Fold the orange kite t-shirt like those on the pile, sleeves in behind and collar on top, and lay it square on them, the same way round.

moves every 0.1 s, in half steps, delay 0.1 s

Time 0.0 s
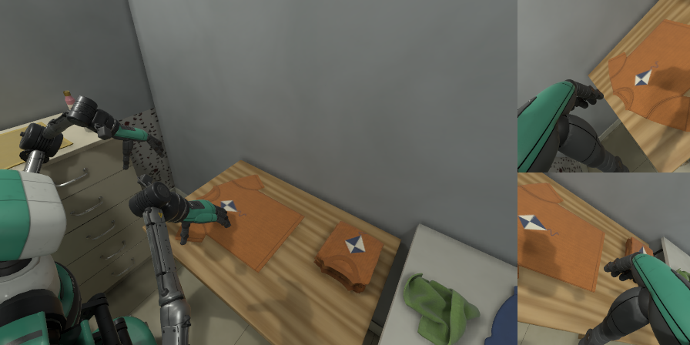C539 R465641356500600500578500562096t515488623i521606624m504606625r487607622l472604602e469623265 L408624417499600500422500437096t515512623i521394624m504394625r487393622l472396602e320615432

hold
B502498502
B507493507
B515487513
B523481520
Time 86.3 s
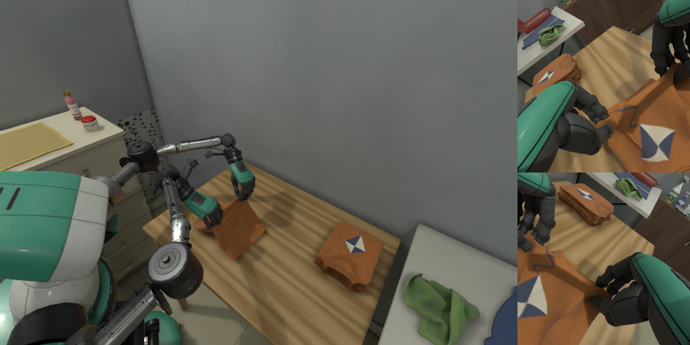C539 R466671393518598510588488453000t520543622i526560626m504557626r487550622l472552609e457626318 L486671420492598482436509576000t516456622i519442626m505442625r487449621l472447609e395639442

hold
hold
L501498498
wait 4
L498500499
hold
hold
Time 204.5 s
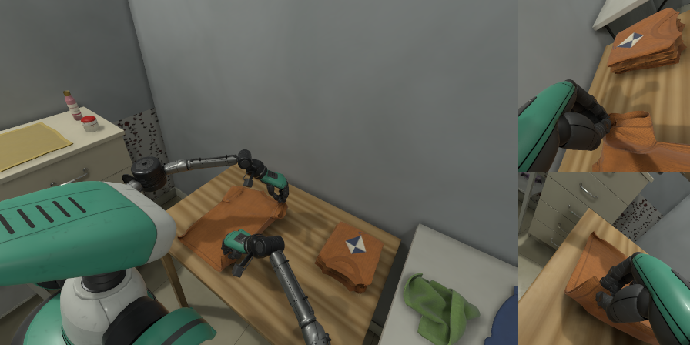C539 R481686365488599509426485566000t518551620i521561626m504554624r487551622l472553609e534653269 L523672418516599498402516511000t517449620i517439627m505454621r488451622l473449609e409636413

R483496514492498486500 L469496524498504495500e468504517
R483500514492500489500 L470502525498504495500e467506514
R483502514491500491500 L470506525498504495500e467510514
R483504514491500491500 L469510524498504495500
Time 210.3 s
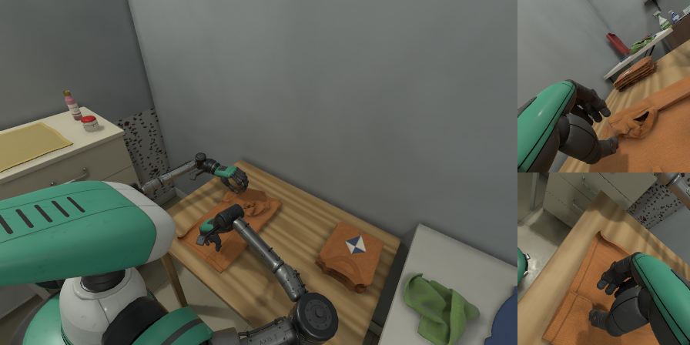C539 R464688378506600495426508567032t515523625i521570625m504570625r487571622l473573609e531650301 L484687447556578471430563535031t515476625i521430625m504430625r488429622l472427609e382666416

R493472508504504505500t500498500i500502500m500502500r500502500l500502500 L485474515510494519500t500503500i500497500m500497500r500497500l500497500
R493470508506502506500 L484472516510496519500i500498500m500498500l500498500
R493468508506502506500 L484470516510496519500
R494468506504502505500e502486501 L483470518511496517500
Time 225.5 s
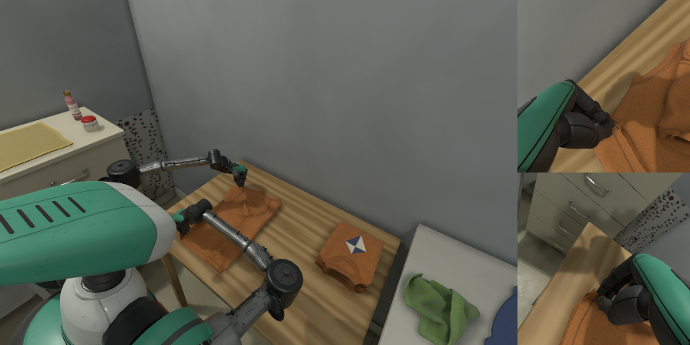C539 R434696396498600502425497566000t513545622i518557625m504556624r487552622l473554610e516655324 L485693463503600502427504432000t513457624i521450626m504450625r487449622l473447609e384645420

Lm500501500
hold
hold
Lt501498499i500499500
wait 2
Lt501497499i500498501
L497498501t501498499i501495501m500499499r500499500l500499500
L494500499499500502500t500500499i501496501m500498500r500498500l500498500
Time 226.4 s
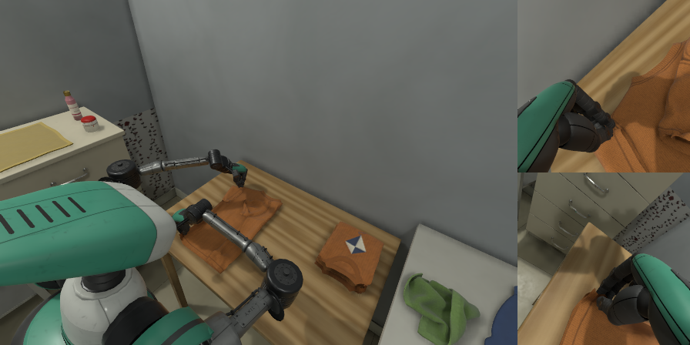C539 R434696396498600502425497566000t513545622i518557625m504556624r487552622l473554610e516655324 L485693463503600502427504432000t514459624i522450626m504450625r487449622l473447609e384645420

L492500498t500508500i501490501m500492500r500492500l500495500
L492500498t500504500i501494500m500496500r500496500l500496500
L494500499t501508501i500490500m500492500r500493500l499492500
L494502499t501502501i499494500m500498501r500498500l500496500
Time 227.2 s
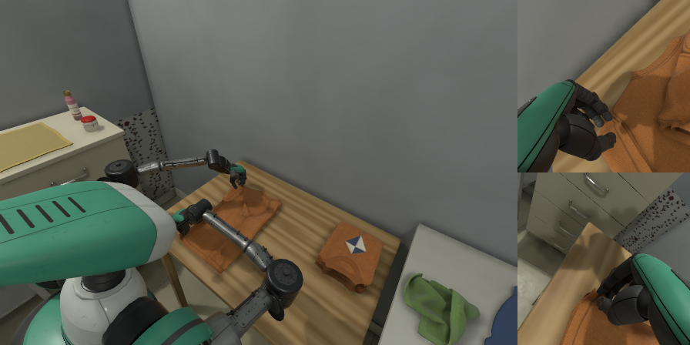C539 R434696396498600502425497566000t513545622i518557625m504556624r487552622l473554610e516655324 L483694462501600501427502432017t514469624i521437625m504437625r487437622l472435609e382645420

L497504498499500502500t501507500i500493500m500493500r500493500l500493500
L498504499t501502500i500498500m500498500r500498500l500498500
L498504499t500507500i500493500m500493500r500493500l500493500
L500504500t500506500i500494500m500493500r500494500l500493500
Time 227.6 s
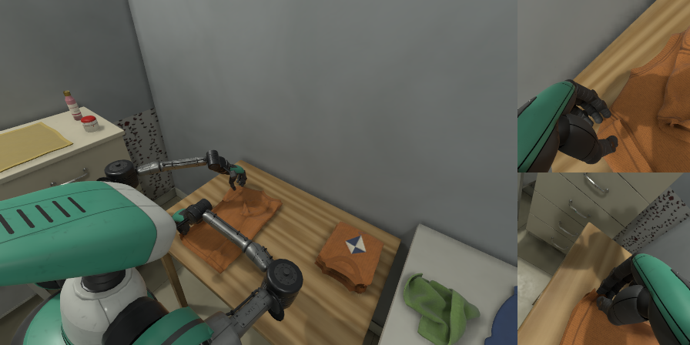C539 R434696396498600502425497566000t513545622i518557625m504556624r487552622l473554610e516655324 L482695462501600501427501432028t515475624i521431625m504432625r487431622l472429609e382645420

L500506500t500506500m500494500
L500510500
L498512499e500498500
L498516499
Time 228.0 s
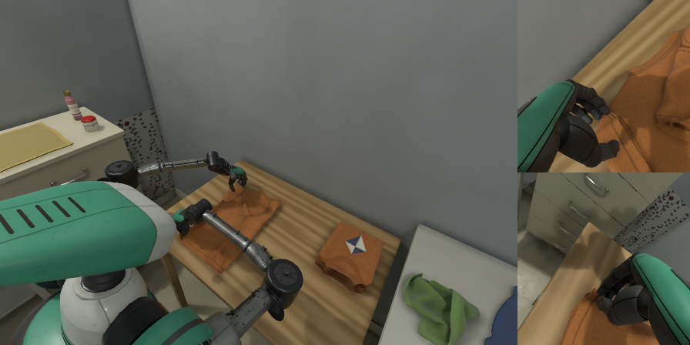C539 R434696396498600502425497566000t513545622i518557625m504556624r487552622l473554610e516655324 L482697462501600501427501432039t515480624i521426625m504426625r487426622l472423609e382646420

L500516500
L500518500
L500510500
hold
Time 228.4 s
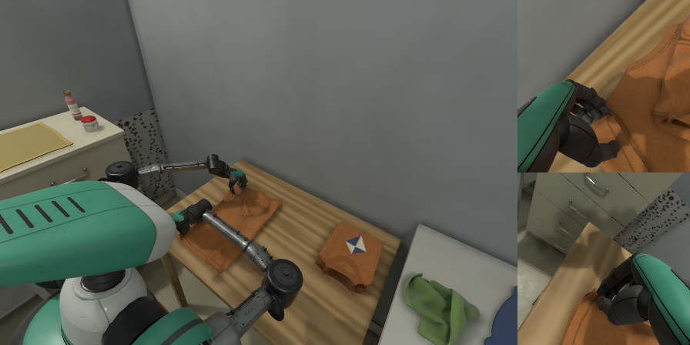C539 R434696396498600502425497566000t513545622i518557625m504556624r487552622l473554610e516655324 L482701462501600501427501432039t515480624i521426625m504426625r487426622l472423609e382647420

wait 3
Lt500499500m500501500l500501500
L500500500
Lt500497500i500501500r500504500l500505500
Lt500493499i499504499m500501499r500506500l500506500
L502500501t500498500i500501500m500501500r500503500l500503500
Lt501493499i500504500m500503500r500503500l500503500
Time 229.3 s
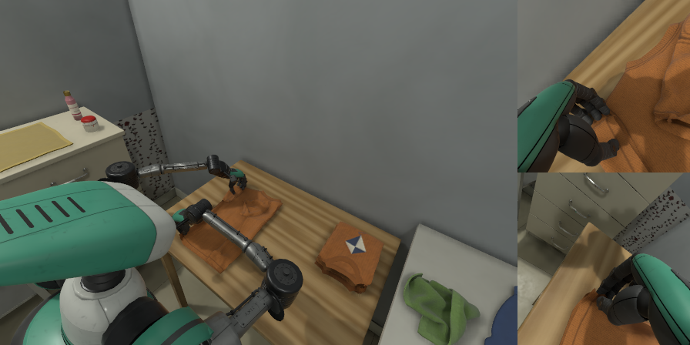C539 R434696396498600502425497566000t513545622i518557625m504556624r487552622l473554610e516655324 L482701462501600501427501432033t515476624i521429625m504427625r487430622l472428609e382647420

Lt500501500i500499500m500500501r500500499l500499500
Lt500502500i500500501m500501500r500497500l500497500
Lt500501501i500501500r500501500l500501500
Lt500493499i500505499m500502499r500504500l500504500
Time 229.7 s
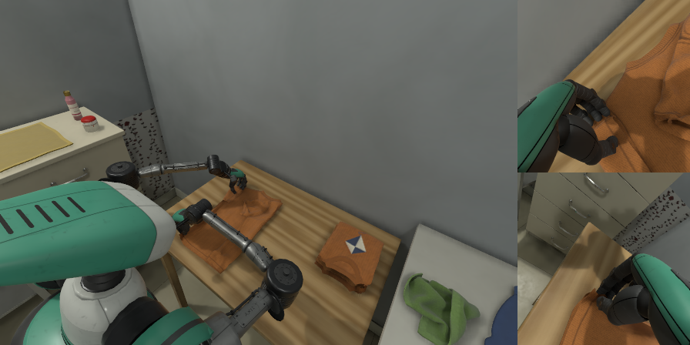C539 R434696396498600502425497566000t513545622i518557625m504556624r487552622l473554610e516655324 L482701463501600501427501432033t515476624i521428626m504428625r487429622l472427609e382647420

L502500501t501486497i500508498m500504499
Lr500503500l501503500
Lt501490497i500505499m500504499r500502500l501502500
L500498500t500496500m500503500r500502500l500503500
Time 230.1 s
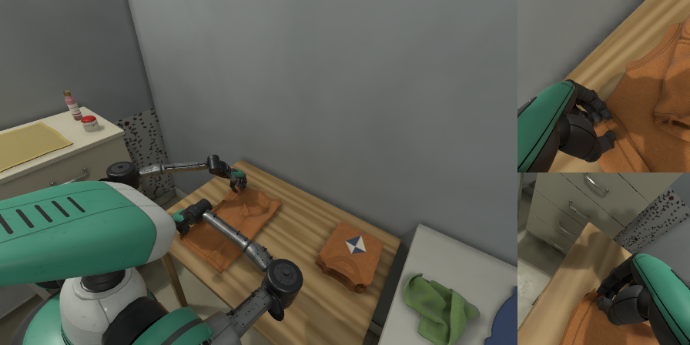C539 R434696396498600502425497566000t513545622i518557625m504556624r487552622l473554610e516655324 L483701463501600501427501432014t516464621i521436624m504432624r487434621l472432610e383647420

L499498502t500495499i500504500m500503500r500502500
L501498503m500503500r500502500l500502500
Lt500494498i500505499m500504499r500503500l500503500
L502500501t500498500i500503500m500503500r500504500l500503500
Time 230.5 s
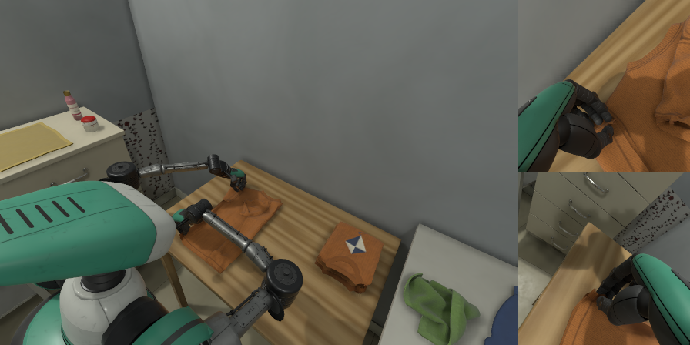C539 R434696396498600502425497566000t513545622i518557625m504556624r487552622l473554610e516655324 L483701463501600501427501432005t516458620i521441624m504436624r487437621l472435610e383647420

Ll500503500
Ll500502500
L500498500t500498500i500502499m500502500r500502500l500503500
L502498501t500499500r500502500
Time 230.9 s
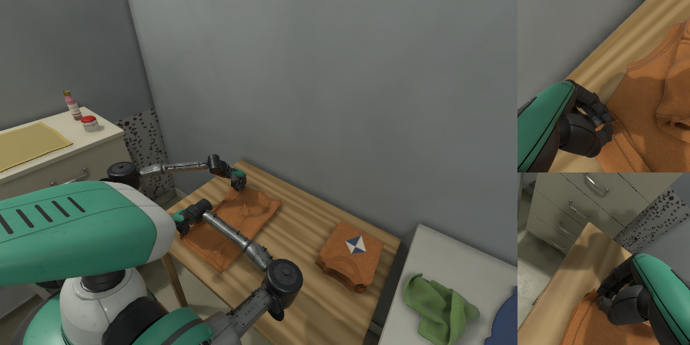C539 R434696396498600502425497566000t513545622i518557625m504556624r487552622l473554610e516655324 L483701463501600501427501432002t516457621i521442624m504439624r487441621l472439610e383647420

Lt500496499i499503499m500502500r500502500
Lt501492497i499506498m500503499
L500498500501500498500t501489496i499507498m500503499r500501500l500501500
Lt502485494i500510497m500504499r500501500
Lt503482491i500513495m500505498r500501500l500501500
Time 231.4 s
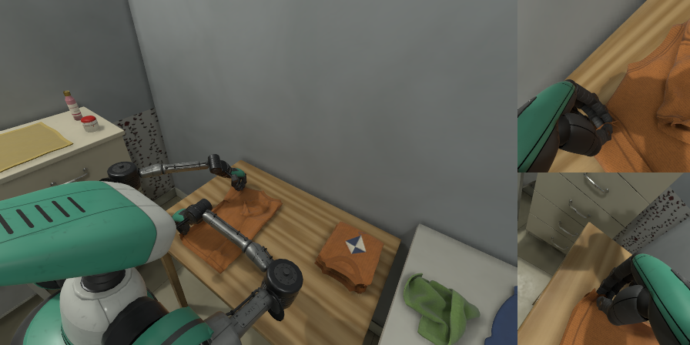C539 R434696396498600502425497566000t513545622i518557625m504556624r487552622l473554610e516655324 L483701464501600501427502432000t516456621i520442624m504442624r487443621l472441610e383647420

L502500501t503480490i499515495m500506498r500502500l500502500
L502500501501500498500t503479489i499516494m500506498r500502500
Lt503478488i499517493m500506498
Lt504476488i499518493m500506498r500502500l501502500
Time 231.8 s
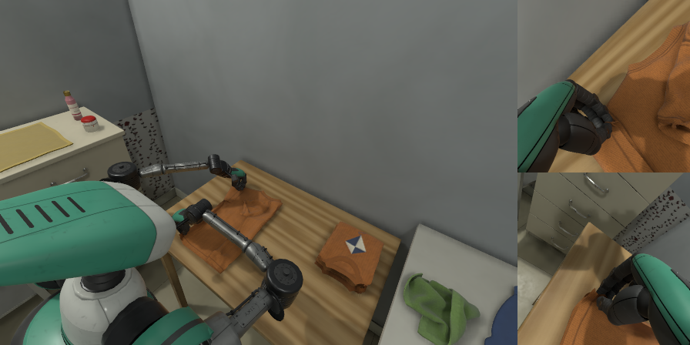C539 R434696396498600502425497566000t513545622i518557625m504556624r487552622l473554610e516655324 L483701464502600502427502432000t515455621i521442625m504444623r487445622l472443610e383647420

Lt504477487m501507497
Lt504477487i498519492r500502500l500502500
Lt504476487m501508497
hold
Lr500501500
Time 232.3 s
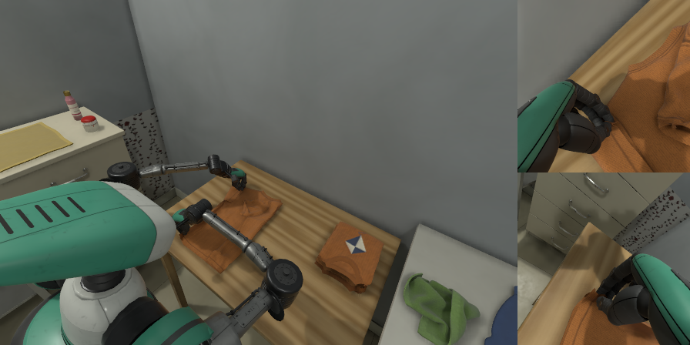C539 R434696396498600502425497566000t513545622i518557625m504556624r487552622l473554610e516655324 L483701464502600502427503432000t515452621i523443625m505444624r487447622l472445610e383647420

L500498500503500499500i496519492l500501500
L501494498r500501500
L502488497
L502484497i503521491
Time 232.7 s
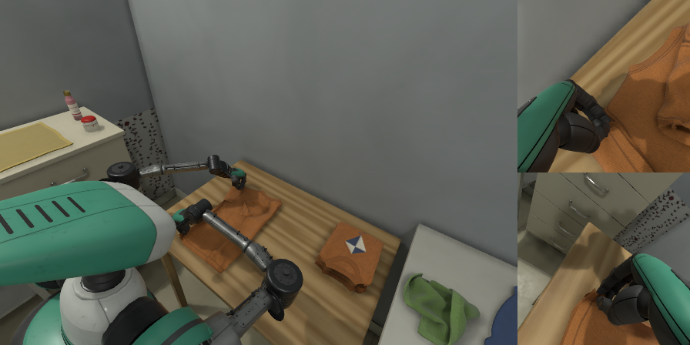C539 R434696396498600502425497566000t513545622i518557625m504556624r487552622l473554610e516655324 L484700464502600503427504432000t512453621i516442625m504444625r487448622l472446610e383647420

L503482495t507476486m500509496
L504480493
L504480493r500501500l500501500
L501484494m501509496
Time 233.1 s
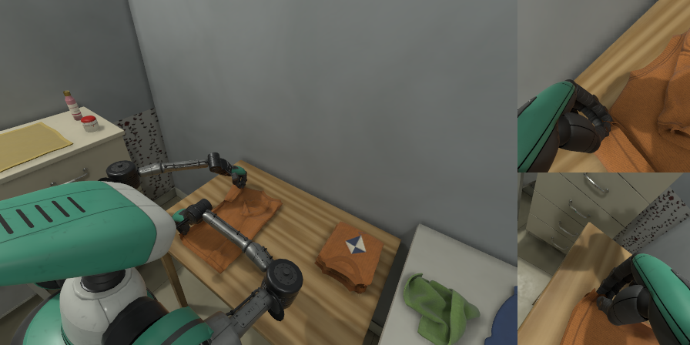C539 R434696396498600502425497566000t513545622i518557625m504556624r487552622l473554610e516655324 L484696463503600503427504432000t514452621i520442626m503445625r487449622l472446610e383645420

L501488494
L501492498
hold
L500498500
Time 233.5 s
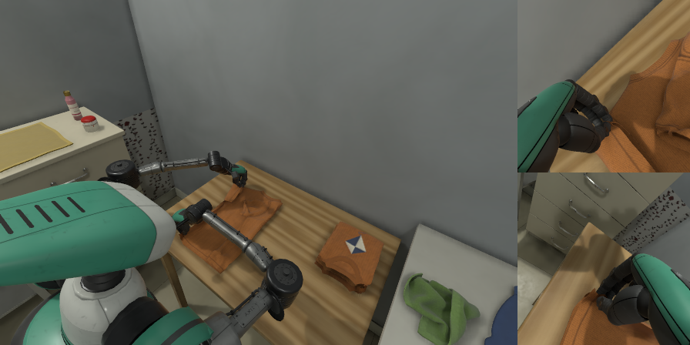C539 R434696396498600502425497566000t513545622i518557625m504556624r487552622l473554610e516655324 L485694462502600503427504432000t514452621i520442626m504445625r487449622l472447610e383645420

hold
R501498498 L501496498
R505490496501500503500 L501478494500504500500
R508484493 L504458489500510500500
R509482491503500504500 L506450485501512498500e497478501
R509482491 L508454482501512498500
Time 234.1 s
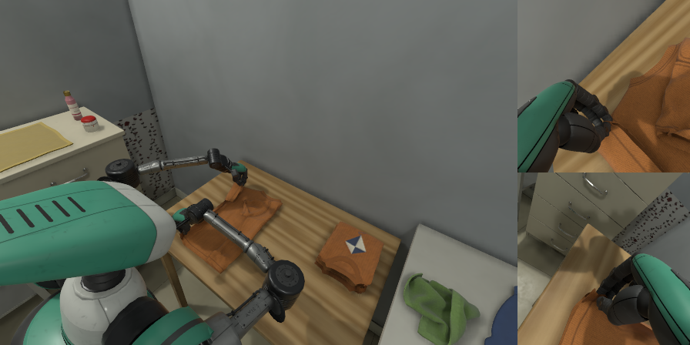C539 R435694396496600503425496566000t513545622i518557625m504556624r487552622l473554610e517654323 L485690461503600503424504435000t514452621i520442626m504445625r487449622l472447610e383644420

R509484491503500502500 L510458483500512500500
R509484491 L511462481500512500500
R510486490501500503500 L511468481501512498500
R510488490503500504500 L514472478501512498500
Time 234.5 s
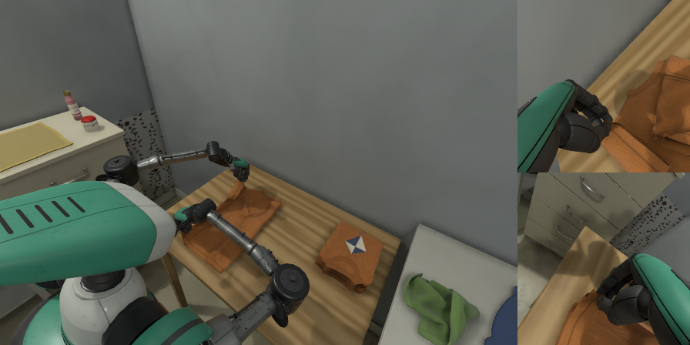C539 R437691394495600505425493566000t513545622i518557625m504556624r487552622l473554610e520654320 L487681457503600503419504441000t514452621i520442626m504445625r487449622l472447610e384640420

R512490491503500504500 L516476479500512500500
R512490491503498504500 L517480477500512500500
R512490491503500504500 L519484474501512498500
R510490490503500504500 L520484472501512498500
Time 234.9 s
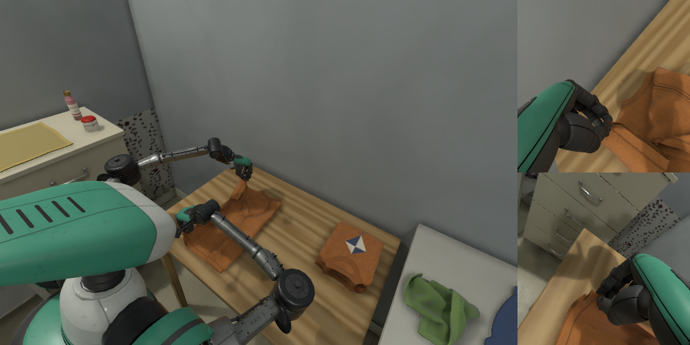C539 R440688392492599507425489565000t513545622i518557625m504556624r487552622l473554610e523654316 L491676452504600503414505450000t514452621i520442626m504445625r487449622l472447610e386639420

R511492488503500504500 L521486470501512498500
R511494488503500504500 L521488470501510498500
R513494489503500502500 L521492470501512498500e513492498
R512496491503500502500 L522494473500512500500
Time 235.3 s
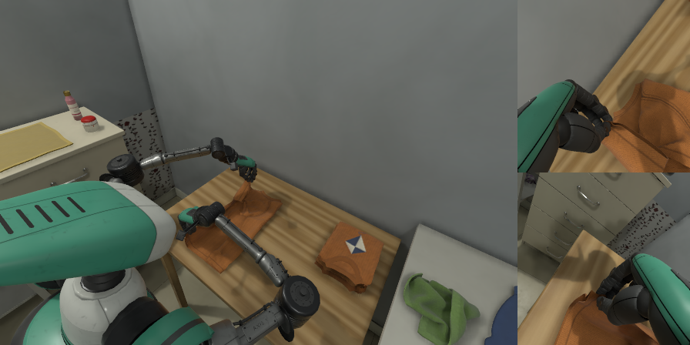C539 R442687390489599509425486565000t513545622i518557625m504556624r487552622l473554610e525655312 L496673446506600503410507457000t514452621i520442626m504445625r487449622l472447610e389638419

R512500491503500504500 L523500471500510500500
R510502490503500504500 L524506470499510497500
R513506489503500504500e511502476 L525512471499510497500
R513508489504500505500 L527518472501510498500
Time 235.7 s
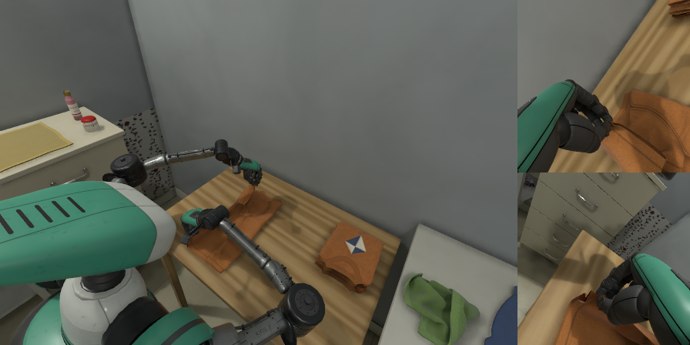C539 R445687388487599511426483565000t513545622i518557625m504556624r487552622l473554610e527656307 L501674440507600502407508465000t514452620i520442626m504445625r487449622l472447610e392638419

R513510489 L526522473501508498500
R510510490503500504500i502481492 L525524475501508498500
R509510491503500504500 L522524478501510498500
R508510493503500504500 L520522481500510500500
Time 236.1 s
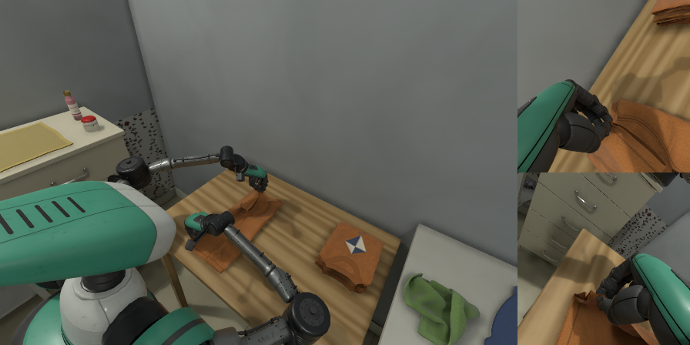C539 R447689386484598513426479564000t514546622i523556625m504556624r487552622l473554610e529658302 L507678435508600503405508471000t514452620i520442626m504445625r487449622l472447610e396641418

R508508493503500502500i495484493m501491496 L517520482500506500500
R507510492t505526485 L515520485500504500500
R506510494501500503500 L514520487
R505508496501500503500 L514518487501502498500
